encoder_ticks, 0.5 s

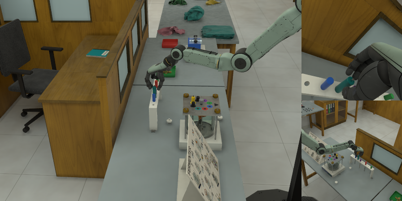R joints 33 33 61 1 -53 -3, 712 -377 219, 6 -4 -100, 86 -51 7, 28, tips 20 33 148, 31 80 150, 8 80 150, -13 49 80. Torso joints 837. Base. Camera 876 1443 1151, -7 -87 -49, -100 9 -3
2420,2428,2739,2065,1441,2019,28,20,33,148,31,80,150,8,80,150,-13,49,80,837,0,0,2048

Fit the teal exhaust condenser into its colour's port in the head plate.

2419,2428,2732,2065,1449,2019,21,20,38,148,31,74,150,8,75,150,-13,49,81,837,0,0,2048
